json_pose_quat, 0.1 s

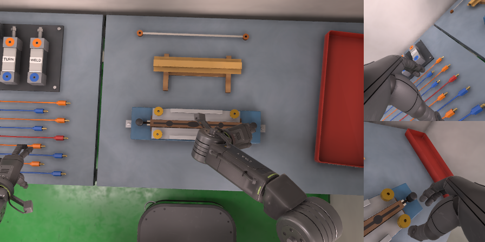R 491 -118 139, 0 0 -100, 35 -94 0, 44, tips 13 11 105, 20 67 106, 5 68 105, -9 33 56, -18 32 50. L 381 446 184, 0 0 -100, -100 0 0, 81, tips 13 11 103, 20 -89 104, 5 -90 105, -9 -33 56, -18 -32 50. Base. Camera 403 25 1240, 11 1 -99, 3 -100 0
{"right": {"position": [0.491, -0.118, 0.139], "rotation": [0.001, -0.984, -0.178, 0.001], "gripper": 0.044, "thumb": [0.013, 0.011, 0.105], "index": [0.020, 0.067, 0.106], "middle": [0.005, 0.068, 0.105], "ring": [-0.009, 0.033, 0.056], "little": [-0.018, 0.032, 0.050]}, "left": {"position": [0.381, 0.446, 0.184], "rotation": [0.002, 0.707, -0.707, 0.000], "gripper": 0.081, "thumb": [0.013, 0.011, 0.103], "index": [0.020, -0.089, 0.104], "middle": [0.005, -0.090, 0.105], "ring": [-0.009, -0.033, 0.056], "little": [-0.018, -0.032, 0.050]}, "base": [0.000, 0.000, 0.000]}

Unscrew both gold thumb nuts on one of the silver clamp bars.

{"right": {"position": [0.491, -0.118, 0.137], "rotation": [0.002, -0.984, -0.178, 0.000], "gripper": 0.040, "thumb": [0.013, 0.014, 0.105], "index": [0.020, 0.064, 0.106], "middle": [0.005, 0.065, 0.105]}, "left": {"position": [0.381, 0.446, 0.185], "rotation": [0.001, 0.707, -0.707, 0.000], "thumb": [0.013, 0.010, 0.103], "little": [-0.018, -0.032, 0.051]}}
